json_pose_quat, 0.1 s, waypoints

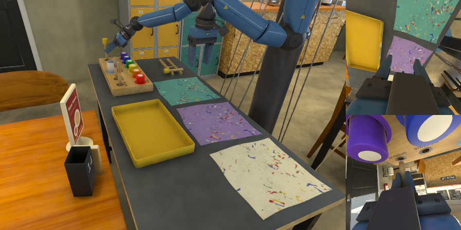R 689 -411 96, 75 -9 -65, 12 99 0, 14. L 352 132 214, 4 -3 -100, -96 -26 -3, 60. Base. Camera 663 914 509, -23 -81 -54, -97 24 5
{"right": {"position": [0.689, -0.411, 0.096], "rotation": [0.416, 0.054, 0.908, -0.024], "gripper": 0.014}, "left": {"position": [0.352, 0.132, 0.214], "rotation": [0.001, -0.794, 0.608, -0.023], "gripper": 0.060}, "base": [0.000, 0.000, 0.000]}

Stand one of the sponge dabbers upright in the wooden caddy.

{"right": {"position": [0.689, -0.411, 0.091], "gripper": 0.009}, "left": {"rotation": [0.000, -0.797, 0.603, -0.025]}, "base": [0.000, 0.001, 0.000]}
